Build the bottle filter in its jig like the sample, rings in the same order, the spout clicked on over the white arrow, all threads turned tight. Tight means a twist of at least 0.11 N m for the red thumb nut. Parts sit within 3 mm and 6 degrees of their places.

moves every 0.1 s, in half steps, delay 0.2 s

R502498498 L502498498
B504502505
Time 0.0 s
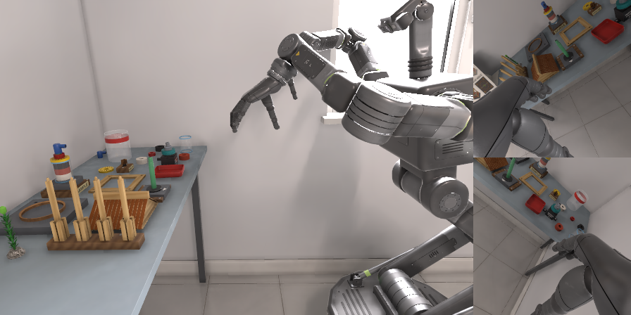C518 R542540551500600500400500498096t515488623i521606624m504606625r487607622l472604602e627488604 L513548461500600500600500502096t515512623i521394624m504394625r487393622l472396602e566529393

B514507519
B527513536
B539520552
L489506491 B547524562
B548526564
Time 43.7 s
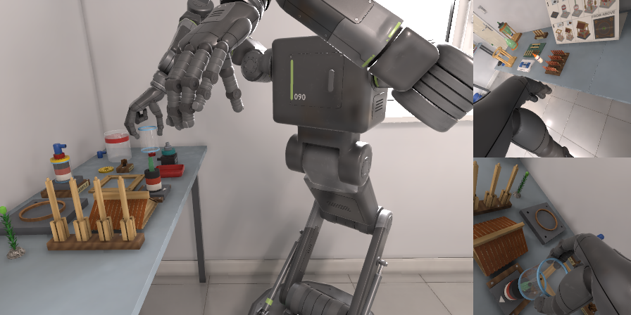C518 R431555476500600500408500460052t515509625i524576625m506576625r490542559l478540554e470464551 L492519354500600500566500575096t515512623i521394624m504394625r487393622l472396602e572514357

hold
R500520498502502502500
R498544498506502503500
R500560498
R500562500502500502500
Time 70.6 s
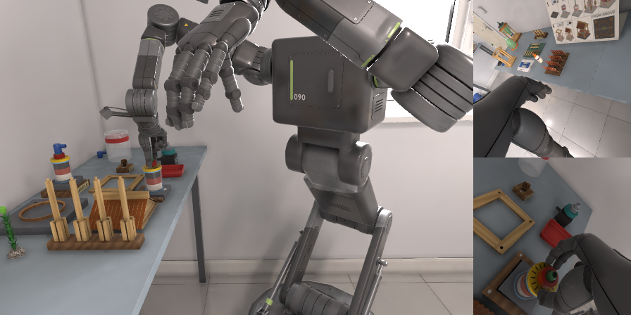C518 R431577477500600499487501599040t515519624i524574625m506574625r490540566l478539560e445476507 L492519353500600500566500575096t515512623i521394624m504394625r487393622l472396602e572514357

R500496504i500495500m500495500
Rt500504500i500495500m500495500
Rt500504500i500495500m500495500
Rt500499500i500495500m500495500
Ri500495500m500499500
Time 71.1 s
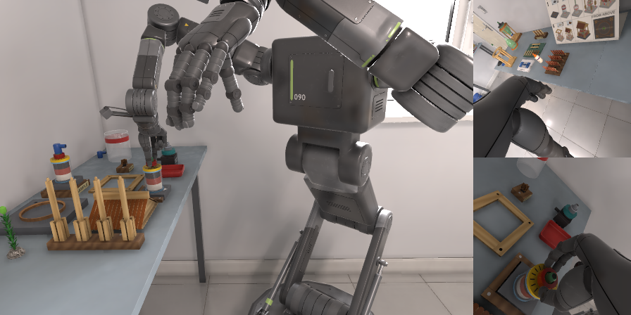C518 R431576477500600500488500599029t515524624i524568625m506568626r490540566l478539560e445476507 L492519354500600500566500575096t515512623i521394624m504394625r487393622l472396602e572514357

Rt500503499i500499500m500498499
R504498500500528500500t501511498i499498499m500496498r500500499l501500499
R504500500500574500500t501516496i499496498m500494497r500500497l501500497
R504500500500604500500t501513497
R502498500500614500500r500500497l501500497
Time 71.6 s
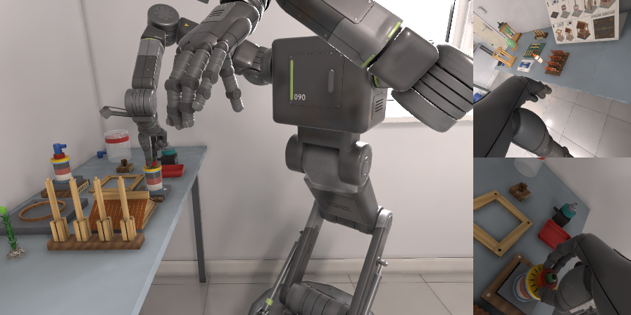C518 R431576477499600500495500600026t515524624i524565626m506566626r490540566l478539560e445476507 L492519354500600500566500575096t515512623i521394624m504394625r487393622l472396602e572514357

R502498500500614500500t501513497i499494499m500493498r500500497l501501497
R502498502498614500500t502515496i499493498m500492497e492528547
R502498500498616500500m499491497r500500497l500500498
R502498500500616500500r500501497l500500498
R502498500500614500500l500500498
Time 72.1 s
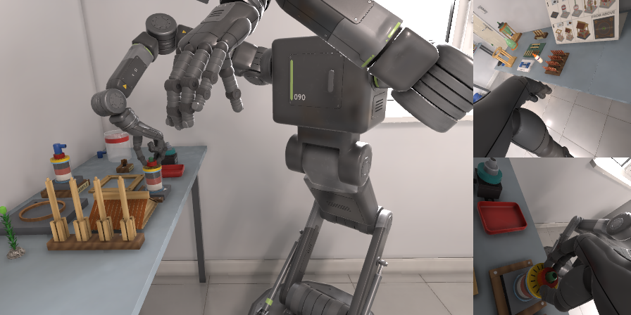C518 R431576477500600501581500558024t514526624i524565625m507566625r490540561l479540555e443483512 L492519354500600500566500575096t515512623i521394624m504394625r487393622l472396602e572514357

R502496500500614502500e517522599
R502496500498606502500i498492498r500501498l500501499
R502496502498594500500t501513497i498493498m500492497l500501499
R502496502500586500500t501512498m500493498e535528591
R502498500500582500500t501511498i499494499r499501499l500501499
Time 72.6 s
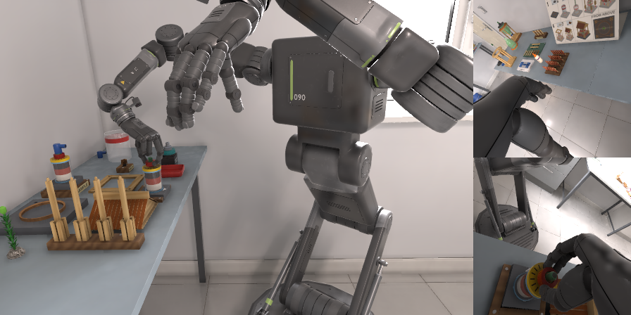C518 R431577477500600500588500453024t515526624i524565625m506566625r490541557l479540552e448489539 L492519354500600500566500575096t515512623i521394624m504394625r487393622l472396602e572514356

R504498498500574500500t501513497i499493498e533496553
R504498498500572500500t501511497r500502499e528454521
R502498500500584500500t501512497i499494498
R500498500500602502500t501511497i500496499m500495498
R500496502500612502500t501513497i499495499
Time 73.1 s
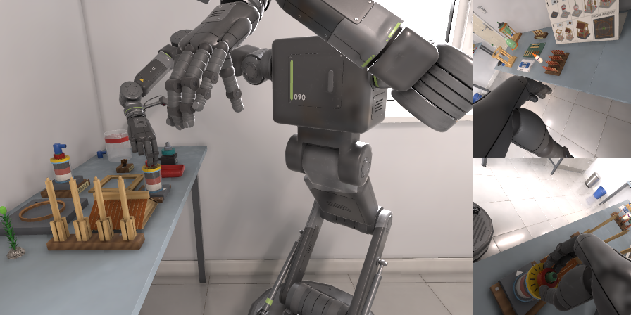C518 R431577477501600500542499409024t515525624i523564625m506565625r490542556l478542551e455488550 L492519354500600500566500575096t515512623i521394624m504394625r487393622l472396602e572514356

R500496502500614502500t501515497m500494498
R500498500500616500500t501516496i499493498m500492497
R500498500500616500500t501515496i499492497
R500498500500614502500e485452383
R500498502502612502500
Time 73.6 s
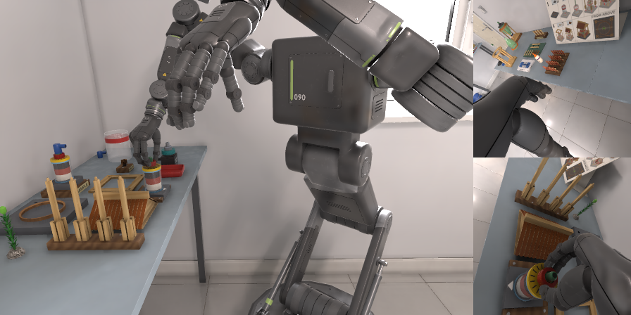C518 R431577477501600499447500415024t515527624i524565625m506566626r490543556l478542551e460465540 L492519354500600500566500575096t515512623i521394624m504394625r487393622l472396602e572514356

R502498502502580502500
R502498504502536502500
Rt501514496i499492498
Rt501510498i499494499m500494498
Rt501512497i499493498m500493497
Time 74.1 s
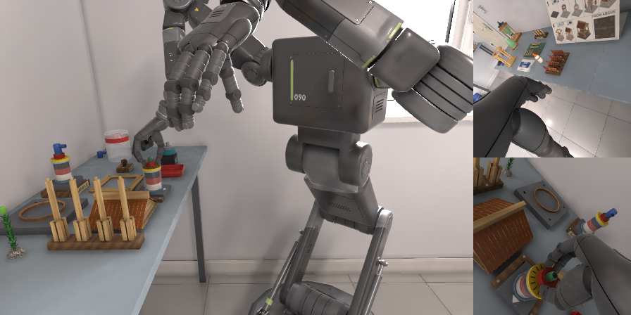C518 R431577477500600500403500477024t515526624i524565625m506566625r490543556l478542551e457459518 L492519353500600500566500575096t515512623i521394624m504394625r487393622l472396602e572514357

R502498500t501513497m500492497
R502498498500518500500t500515496i498492498e494506499
R500498498498554500500e480528504
R500498500498584500500t500510498i499495499m500494498e463556517
R500498502500596500500t500511497i499494498e456576518
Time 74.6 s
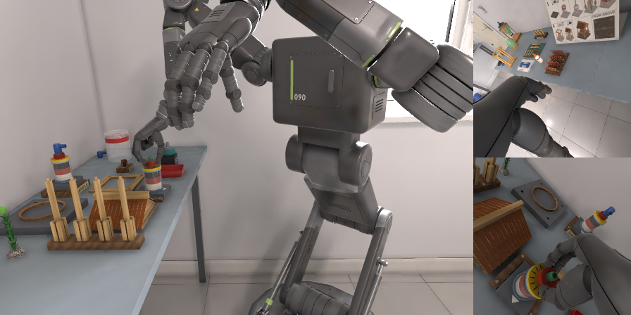C518 R431577477500600500402500482024t515526624i524565625m506566625r490543556l478542551e457459517 L492519353500600500566500575096t515512623i521394624m504394625r487393622l472396602e572514357

R502498504502600500500t501513497m500493498
R502498504502600500500t501515496i499493498
R502496502502600500500t501517496
R504498502500600500500
R504498504500586500500m500493497
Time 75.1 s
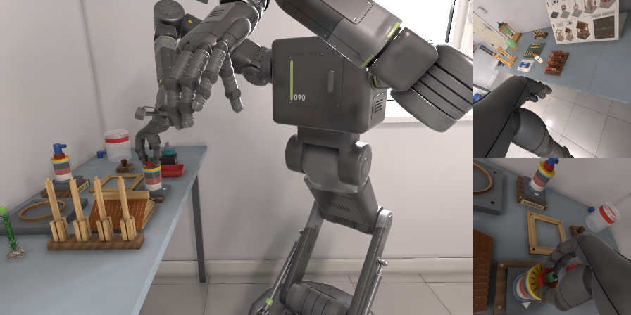C518 R430577477499600500421500561024t514525624i524564625m506565625r490543556l478542551e448472515 L492519354500600500566500575096t515512623i521394624m504394625r487393622l472396602e572514357

R504498504500548500500
Rt501514496
Rt502515496
Rt502516496
Rt501513497i499494499m500494498
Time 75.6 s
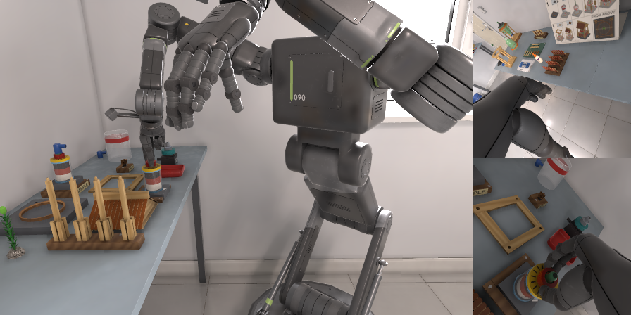C518 R430577477499600500468500595024t514526624i524564625m506565625r490543556l478542551e446475508 L492519354500600500566500575096t515512623i521394624m504394625r487393622l472396602e572514357

R502496502500496500500t500505499i500498499m500498499
R502496502500492500500t499500500i500501500m500501500
R504496502500484500500t499499500
R504496502500472500500t499499500i500502500m500502500
R502498502500440500500t499498500i500503500m500503500
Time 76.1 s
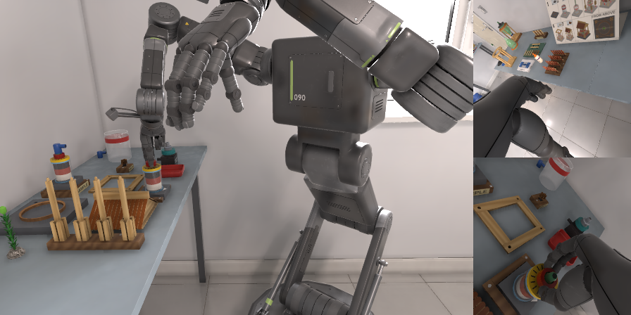C518 R430577477500600500464500593027t515524625i524565625m506566625r490543556l478542551e446474508 L492519353500600500566500575096t515512623i521394624m504394625r487393622l472396602e572514357

R500498500500408500500t500496500i500506500m500507500r500499501l500500501
R502496500500392500500t500494499i500507500m500507500r500498504l500500503
R502496500500388500500t500496500r500499503l500499503
R502498500498388500500t500499500r500498506l501498505e525492592
R502498500498390502500t500501500r500499504e534486587
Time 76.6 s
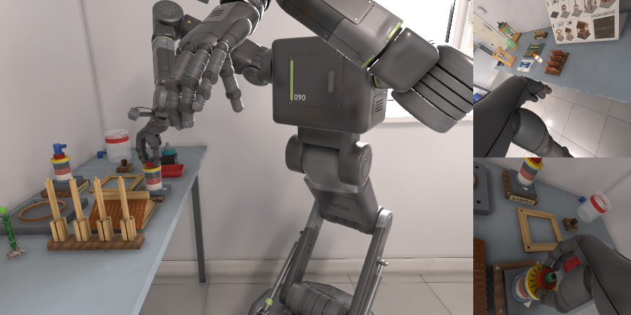C518 R430577477500600500417500556037t515519624i524571625m506572625r490542557l478541552e448472517 L492519354500600500566500575096t515512623i521394624m504394625r487393622l472396602e572514357

R502496498500388502500l500500502
R502498496500388502500t500501500r500500502l500500502e540478561
R502496498500388500500r500500502l501499502
R504498500500390500500l501499503
R502498500500390500500r500500502
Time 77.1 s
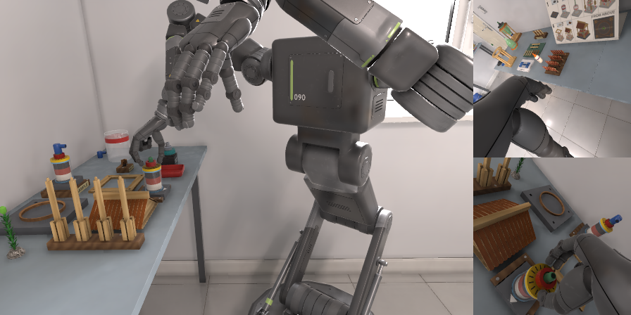C518 R430577477500600499409500458041t515519624i524574625m506575625r490541563l478540557e457468538 L492519354500600500566500575096t515512623i521394624m504394625r487393622l472396602e572514357

R502498502500388500500
R502496500500388498500
R504498498500388498500e474544500
R506498497500388498500
R504498500500390500500
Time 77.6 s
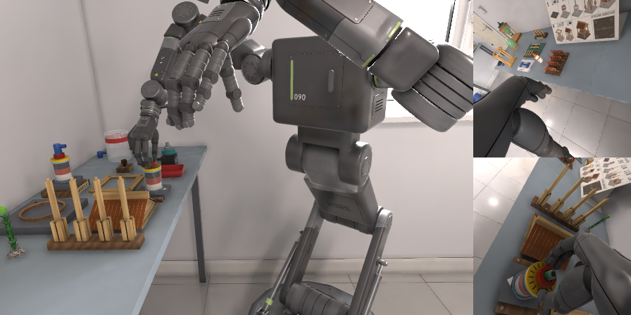C518 R430577477500600500488500401040t515519624i524574625m506575625r490540566l479539560e459470543 L492519354500600500566500575096t515512623i521394624m504394625r487393622l472396602e572514357

R504496502500388500500
R504498502500388498500e457530432
R506498499502388498500
R506496497502388500500
R506496497500388500500
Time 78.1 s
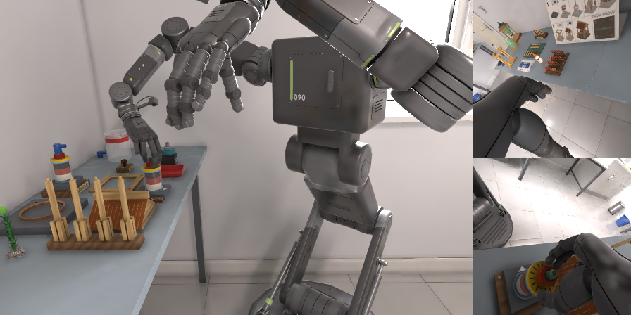C518 R430577478500600500578500438040t515519624i524574625m506575625r490541566l479539560e449482535 L492519354500600500566500575096t515512623i521394624m504394625r487393622l472396602e572514356

R504496500500388498500
R504498502500390498500
R504498502500388500500
R504498502500388500500
R504496500500390500500
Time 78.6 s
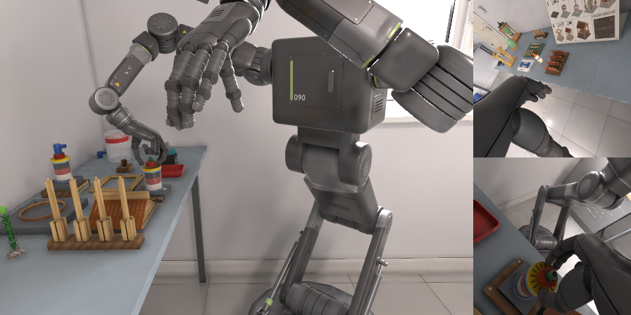C518 R431577477500600500594500534040t515519624i524574625m506575625r490541566l479539560e444481512 L492519353500600500566500575096t515512623i521394624m504394625r487393622l472396602e572514356

R504498500500390500500e504488484
R502496500500394502500e504490502
R500498502500430502500
hold
R502498500500496500500
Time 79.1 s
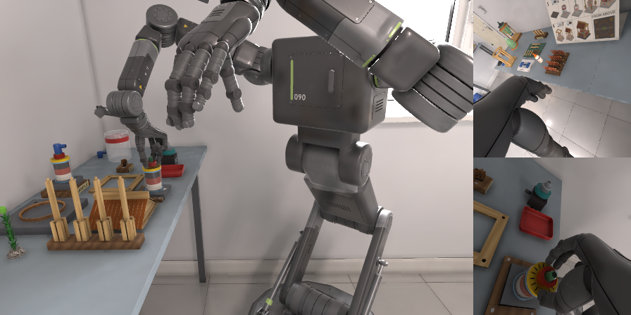C518 R431577477500600500520500598040t515519624i524574625m506575625r490541566l479539560e445476505 L492519353500600500566500575096t515512623i521394624m504394625r487393622l472396602e572514357

hold
Rt500502500i499498500m500498500
Rt500505500i499496500m500495500
R504498504i500496500m500495500
Rt500505500i500496500m500495500
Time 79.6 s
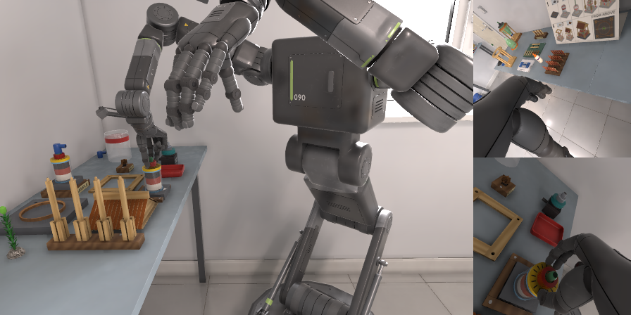C518 R431577477500600500508500600038t515520624i524573625m506574625r490541566l479539560e445476504 L492519354500600500566500575096t515512623i521394624m504394625r487393622l472396602e572514357

R502496502t500504500i500496500m500495500
R502496500t500499500i500496500m500495500
Ri500496500m500495500
Ri500496500m500499500
R502498500500504500500i500496500
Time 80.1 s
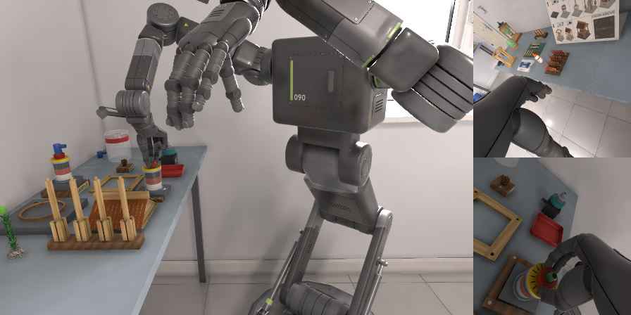C518 R431577478500600500508500600028t515523625i524566625m506566626r490541566l479539560e445476505 L492519354500600500566500575096t515512623i521394624m504394625r487393622l472396602e572514357

R502498500500542500500t501505499i500499500m500497499
R502498500500586500500t501511498i499497499m500494498r500500498l500500498
R504498500500610500500t501513498i499496499m500493498r500500497
R502498500500614500500t501513497i499495498m500493497l501500497
R502498500500614500500t501513497i499493498m500492497r500500497l501501497
R502498500500616500500t501514497m499491497r500500497e496526565
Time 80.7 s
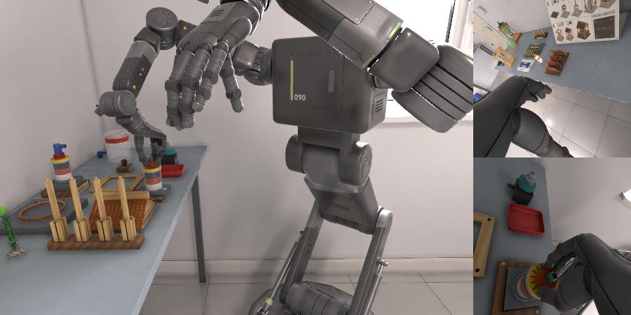C518 R431577477500600500564500577025t515525624i524565625m506565626r490541564l479539558e444480508 L492519353500600500566500575096t515512623i521394624m504394625r487393622l472396602e572514357

R502498500500616502500l500500498
R502498502498616502500r499500497l500500498
R502498502498612502500l500500498
R500498502500614500500
R500498502500610500500m500491496r500501498l500501498
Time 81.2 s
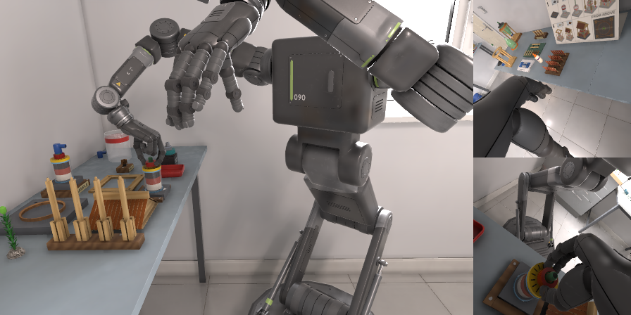C518 R431577477500600501600500493024t514526624i524565625m506565626r490540560l479539555e444484523 L492519354500600500566500575096t515512623i521394624m504394625r487393622l472396602e572514356

R502498502500606500500
R504498500500606502500
R502498500500610502500r500501499l500501499
R502498502500614502500
R502498504500614502500
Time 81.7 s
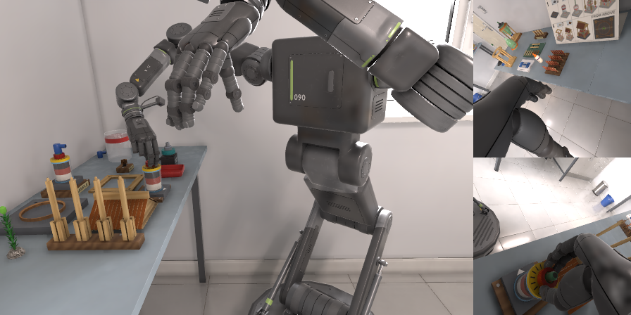C518 R431577477501600500538500407024t514526624i524565625m506565625r490541557l478541552e456481548 L492519354500600500566500575096t515512623i521394624m504394625r487393622l472396602e572514356

R500498504500614502500r500501499
R500496502500614502500
R500496502502612502500
R500498502502614502500
R502498502502616502500e474486414
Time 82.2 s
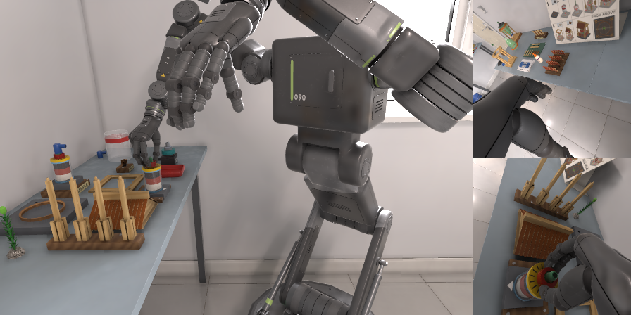C518 R431577477501600499447500415024t515526624i524565625m506565625r490542556l478541551e460467542 L492519354500600500566500575096t515512623i521394624m504394625r487393622l472396602e572514356

R502498502500614502500e468512435
R502498504500614502500e463532445
R503498506502616500500e461544453
R503498506502616500500e462548455
R504498504502616500500e467546453
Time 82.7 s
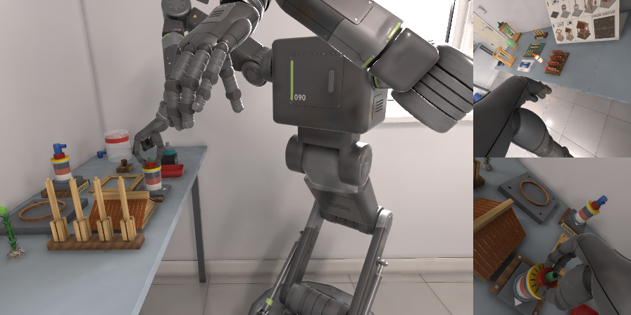C518 R430577477500600498400500503024t515526624i524565625m506565625r490543556l478541551e453466523 L492519353500600500566500575096t515512623i521394624m504394625r487393622l472396602e572514357

R504498504502616500500
R504498502500614500500
R506498501500580500500
R504498502500536500500
R504496504
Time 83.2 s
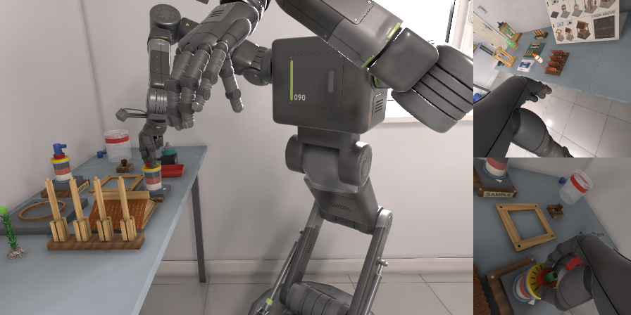C518 R430577477499600500453500588024t515525624i524564625m506564625r490543556l478541551e446476511 L492519353500600500566500575096t515512623i521394624m504394625r487393622l472396602e572514357

Rt499513497i499494498m500493498l500500499
Rt499515496i499493498
hold
Rt500508498i499496499m500496498
R502496500500494500500t500501500i500499500m500499500l500500501
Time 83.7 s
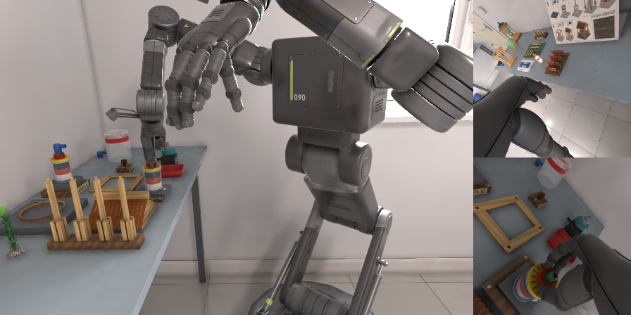C518 R431577477499600500468500595024t515525624i524564625m506564626r490543556l478541551e445477510 L492519354500600500566500575096t515512623i521394624m504394625r487393622l472396602e572514357

R502494500500488500500t500499500i500501500m500501500
R502494502500478500500t500499500i500502500m500502500
R502496500500456500500t500499500i500503500m500503500
R502498500500424500500t500498500i500503500m500503500
R502498502500400500500t499494500i500507500m500508500r500499502l500500501
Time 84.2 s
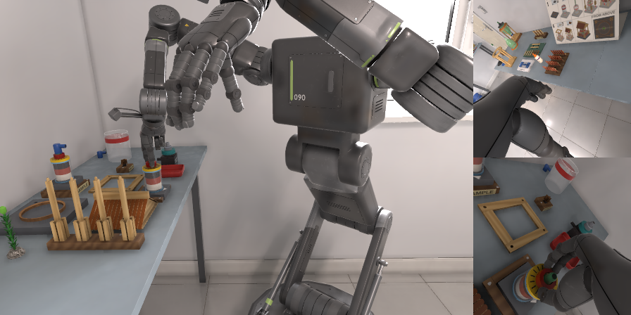C518 R431577477500600500456500590029t516522625i524566625m506566626r490543556l478542551e445476510 L492519354500600500566500575096t515512623i521394624m504394625r487393622l472396602e572514356

R502496502500390500500i500507500r500498506l501497503
R502496500500388500500t500498500r500499505l501499503e522492588
R502498498500388500500t500501500r500499503l501499505e531490594
R502498498498388502500r500500502l501500504e540482585
R504498498498388502500r500500502l501499504
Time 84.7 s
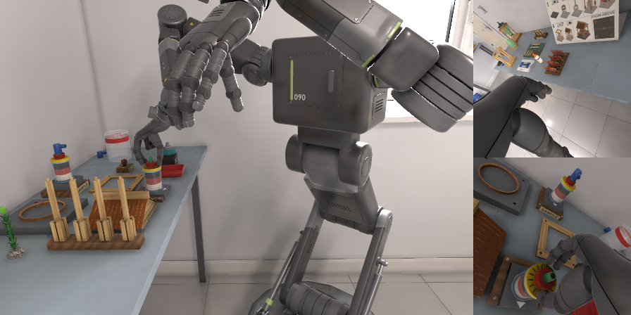C518 R430577478501600500402501519042t515517625i524574625m506574626r490541561l478540554e449474526 L492519354500600500566500575096t515512623i521394624m504394625r487393622l472396602e572514357

R504496498500388502500r500500502
R502496498500388500500r500500502l500500502
R502496500500388500500r500500502
R502498502500388500500r500500502
R502498500500390500500
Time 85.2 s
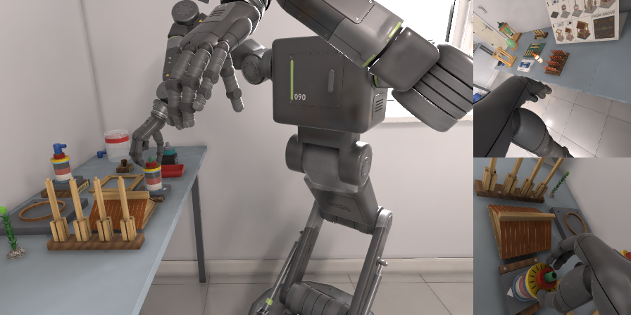C518 R431577477500600500441500419041t515519625i524574625m506574626r490541564l479539559e460468543 L492519354500600500566500575096t515512623i521394624m504394625r487393622l472396602e572514357

R502498500500388498500e478532496
R504498498500388498500
R504498500500390500500
R504498500500388500500
R504498502502388498500
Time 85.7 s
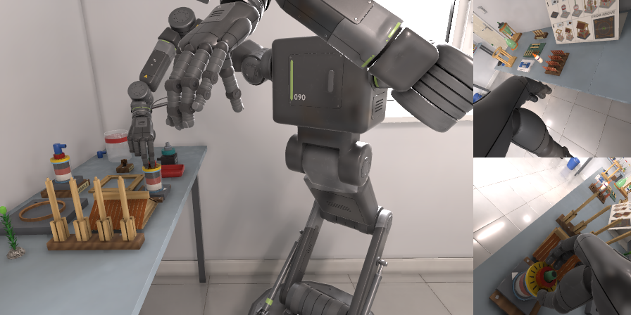C518 R431577477500600500528500404041t515519625i524574625m506574626r490541566l479539560e456474542 L492519354500600500566500575096t515512623i521394624m504394625r487393622l472396602e572514356

R504498502502388498500
R506496499500388500500e467506409
R506496497500388500500
R506496497500388500500
R504498500500388500500
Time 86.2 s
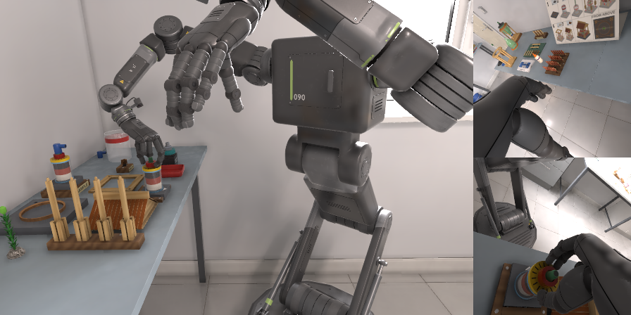C518 R430577478500600500597501474041t515519625i524574625m506574626r490541566l479539560e446482527 L492519354500600500566500575096t515512623i521394624m504394625r487393622l472396602e572514356

R504498502500388500500
R504496502502388500500
R504496502502390500500
R502498500500390500500e504490484
R502498500500388500500
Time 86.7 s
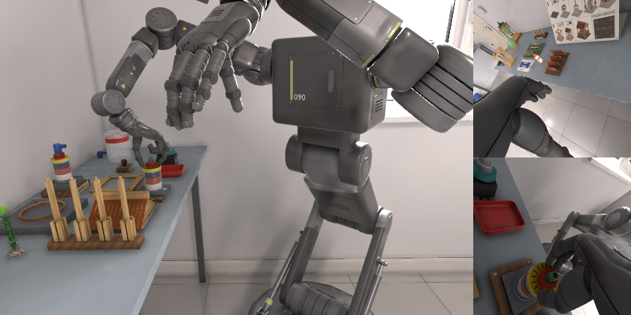C518 R431577477500600500572500569041t515519625i524574625m506574626r490541566l479539560e444478507 L492519354500600500566500575096t515512623i521394624m504394625r487393622l472396602e572514356

R502498500500410500500e506486499
R502496500500452500500
hold
hold
hold
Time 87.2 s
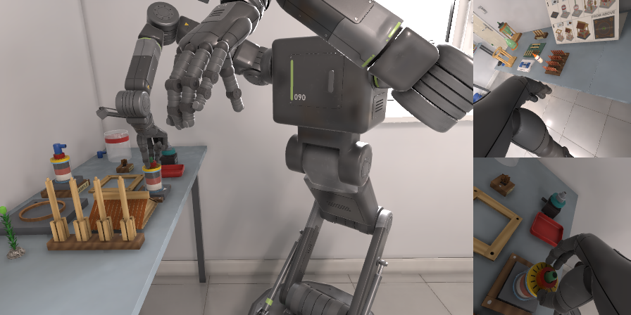C518 R431577477500600500508500600041t515519625i524574625m506574626r490541566l479539560e446475504 L492519354500600500566500575096t515512623i521394624m504394625r487393622l472396602e572514357

hold
hold
R504496502500500502500
hold
hold
hold
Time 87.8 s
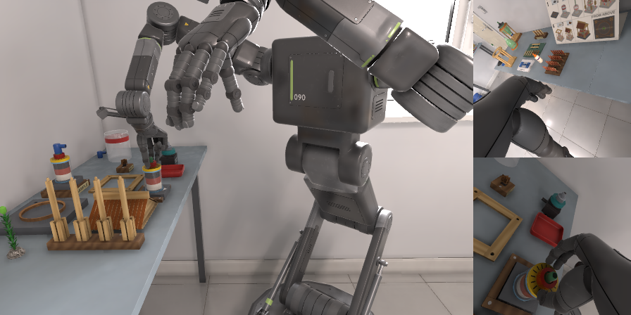C518 R431577478500600500508500600041t515519625i524574625m506574626r490541566l479539560e446475504 L492519354500600500566500575096t515512623i521394624m504394625r487393622l472396602e572514357

Rt500506500i500495500m501494500
R504498502
Rt500506500i500495500m500494500
Rt500505500i500495500m500494500
R502496502t500501500i500495500m500494500
Rt500500499i500495500m500494499
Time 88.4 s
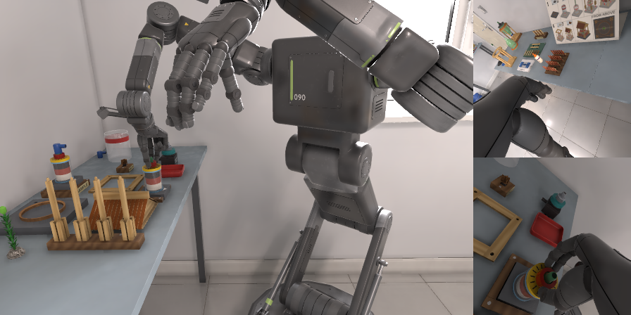C518 R431577478500600500508500600029t515524625i524568625m506567626r490541566l479539560e446475504 L492519353500600500566500575096t515512623i521394624m504394625r487393622l472396602e572514357

Ri500495500m500499499
R502498500500508500500i500495500
R502498500500544500500t500505499i499499499m500497499
R502498500500586500500t501511498i499497498m500494498r500500499l500500498
R502498500498608500500t501512498r500500497l501500497
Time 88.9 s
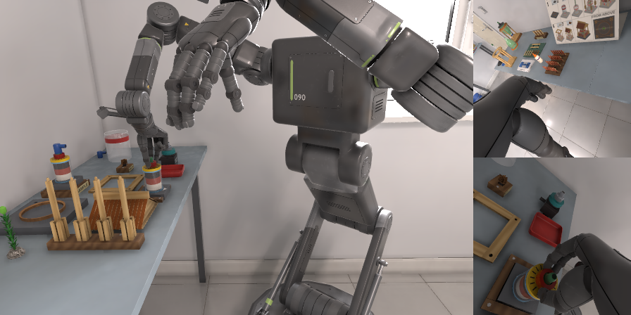C518 R431577478500600500514500599027t515522624i524563626m506565625r490541566l479539560e446475504 L492519354500600500566500575096t515512623i521394624m504394625r487393622l472396602e572514357

R502498500498612500500t502513498i499496499
R502498500500612500500t502513498i499494499m499493498r500500497l501501497
R502498502500610500500t502514497r500500497
R502498502500610500500t503516496i499493498m499491497l500500498
R502498502500610500500i499492498r500500497l500500498e508518586
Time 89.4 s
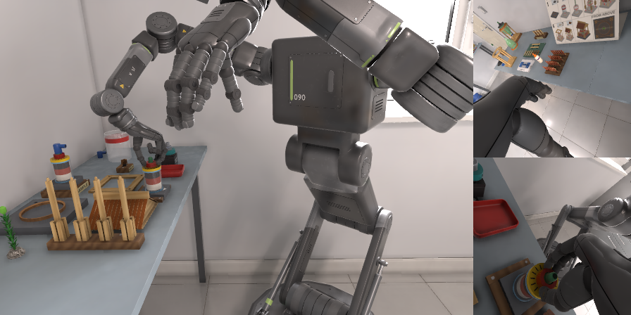C518 R431577477500600500589500545024t514524624i524564625m506564625r490541562l479540556e443481510 L492519354500600500566500575096t515512623i521394624m504394625r487393622l472396602e572514357

R502498502500612500500l500500498
R502498504498612502500r500501497l500501498
R500498504500612502500
R502498502500612500500
R502500500500612500500r499501498l500501498e544472566
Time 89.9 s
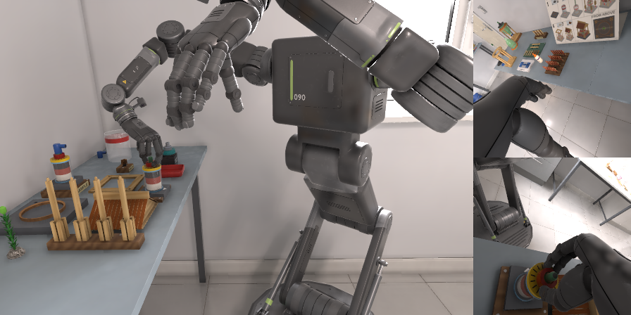C518 R431577478500600500586500449024t515525624i524564626m506564626r491541558l479541553e447485532 L492519354500600500566500575096t515512623i521394624m504394625r487393622l472396602e572514356

R502500500500610502500
R502500502500612502500
R502500504500612502500
R503500506502612502500
R503500506502610502500
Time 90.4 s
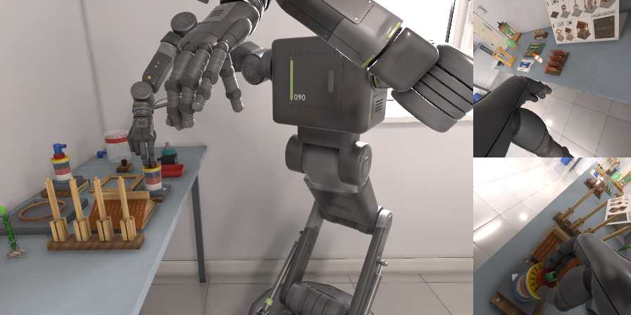C518 R431577477501600499502499400024t515525624i524564626m506564626r490542556l478542551e457477547 L492519353500600500566500575096t515512623i521394624m504394625r487393622l472396602e572514356

R502502504502612502500
R502502504500612502500
R504502504502612500500e474490432
R505502506502612500500e467502423
R505504506502610500500t500515496i498491497m500491496r500501500e464512419
